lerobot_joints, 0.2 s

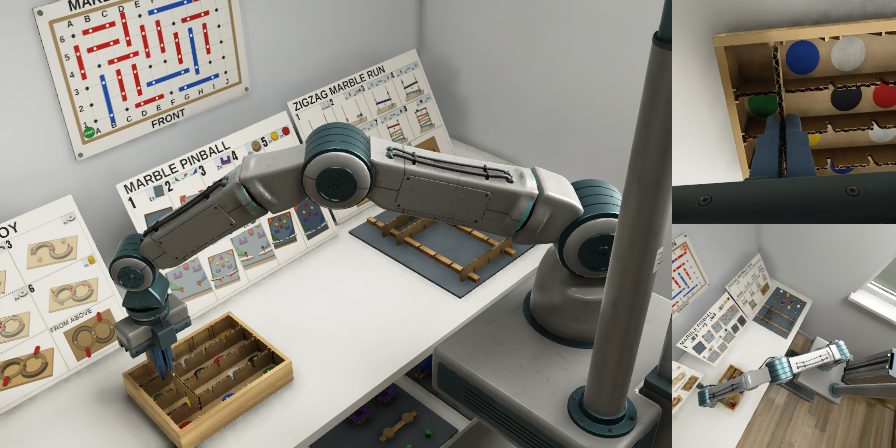R joints -47 66 -1 57 2 57 46, 524 492 843, 0 0 -100, 1 -100 0, 3. Torso joints 553. Base. Camera -375 842 1741, 63 -53 -57, -67 -74 -6
{"j1.pos": -47.2, "j2.pos": 65.8, "j3.pos": -1.2, "j4.pos": 57.1, "j5.pos": 1.5, "j6.pos": 57.1, "j7.pos": 45.6, "grip.pos": 3, "t1.pos": 552.9, "forward.pos": 0.0, "left.pos": 0.0, "turn_left.pos": 0.0}

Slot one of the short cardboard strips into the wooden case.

{"j1.pos": -47.4, "j2.pos": 66.8, "j3.pos": -1.4, "j4.pos": 57.3, "j5.pos": 1.3, "j6.pos": 55.7, "j7.pos": 45.8, "grip.pos": 0, "t1.pos": 552.9, "forward.pos": 0.0, "left.pos": 0.0, "turn_left.pos": 0.0}
